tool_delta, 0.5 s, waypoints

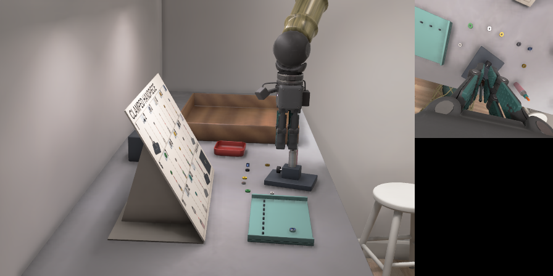R 204 385 1310, 0 100 0, 3 0 100, 12. Camera 497, 0 28 96, 100 -2 0

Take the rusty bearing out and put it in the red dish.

R504507440500500500497
